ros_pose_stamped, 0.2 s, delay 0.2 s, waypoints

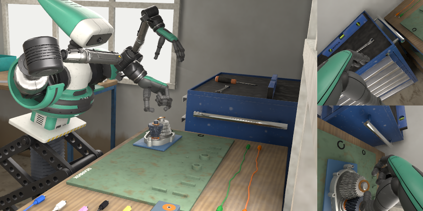R 502 -36 110, 38 -26 -89, 59 81 2, 24, tips 17 20 106, 17 74 108, 6 43 74, -10 41 66, -22 40 59. L 379 330 266, 0 0 -100, -100 0 0, 96, tips 15 12 123, 21 -106 124, 4 -106 125, -13 -107 122, -28 -104 102. Base. Camera 962 -1169 422, -37 90 -23, 92 39 5
right_pose: {position: {x: 0.5021, y: -0.0357, z: 0.1096}, orientation: {x: 0.303, y: 0.922, z: -0.067, w: 0.230}}
right_gripper: {position: 0.0238}
right_thumb: {thumb_x: 0.0166, thumb_y: 0.0200, thumb_z: 0.1064}
right_index: {index_x: 0.0166, index_y: 0.0742, index_z: 0.1079}
right_middle: {middle_x: 0.0065, middle_y: 0.0434, middle_z: 0.0741}
right_ring: {ring_x: -0.0101, ring_y: 0.0405, ring_z: 0.0657}
right_little: {little_x: -0.0217, little_y: 0.0395, little_z: 0.0594}
left_pose: {position: {x: 0.3794, y: 0.3299, z: 0.2657}, orientation: {x: 0.707, y: -0.707, z: 0.000, w: 0.000}}
left_gripper: {position: 0.0960}
left_thumb: {thumb_x: 0.0150, thumb_y: 0.0120, thumb_z: 0.1231}
left_index: {index_x: 0.0211, index_y: -0.1057, index_z: 0.1242}
left_middle: {middle_x: 0.0040, middle_y: -0.1062, middle_z: 0.1253}
left_ring: {ring_x: -0.0125, ring_y: -0.1069, ring_z: 0.1215}
left_little: {little_x: -0.0281, little_y: -0.1044, little_z: 0.1022}
base: {forward: 0.0000, left: 0.0000, turn_left: 0.000}

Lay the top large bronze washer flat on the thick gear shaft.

right_pose: {position: {x: 0.5019, y: -0.0360, z: 0.1092}, orientation: {x: 0.262, y: 0.933, z: -0.068, w: 0.238}}
right_thumb: {thumb_x: 0.0164, thumb_y: 0.0197, thumb_z: 0.1076}
right_index: {index_x: 0.0165, index_y: 0.0742, index_z: 0.1081}
right_middle: {middle_x: 0.0065, middle_y: 0.0436, middle_z: 0.0734}
right_ring: {ring_x: -0.0102, ring_y: 0.0407, ring_z: 0.0653}
right_little: {little_x: -0.0215, little_y: 0.0395, little_z: 0.0594}
left_pose: {position: {x: 0.3792, y: 0.3296, z: 0.2657}, orientation: {x: 0.707, y: -0.707, z: 0.000, w: 0.000}}
base: {forward: 0.0001, left: 0.0004, turn_left: 0.000}
